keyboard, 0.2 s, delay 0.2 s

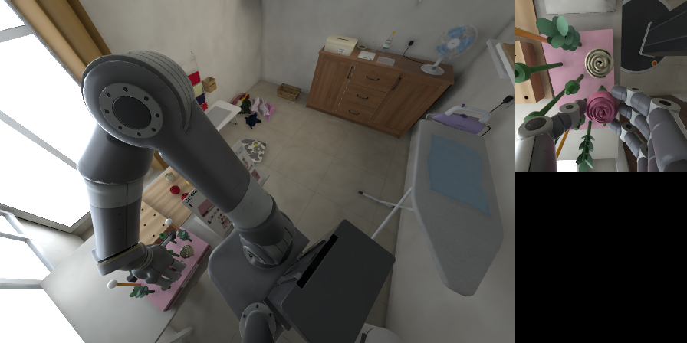R -330 728 74, 1 100 -1, 81 -2 -59, 49, tips 0 -35 176, 30 24 177, 0 38 179, -30 23 177. Base. Camera 1695, 0 82 57, 100 0 0

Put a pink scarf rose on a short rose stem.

> d1 f4 s1 x15
